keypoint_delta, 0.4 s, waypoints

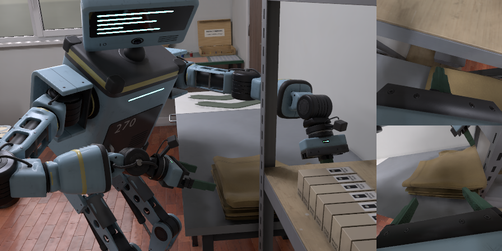R 11 480 916, 82 44 36, 40 1 -92, 109. L 347 480 849, 9 83 -55, -99 4 -10, 0. Base. Camera 570, -2 34 94, 100 5 0

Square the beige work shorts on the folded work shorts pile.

R500500500 L500530499496499499505499500 B500500500
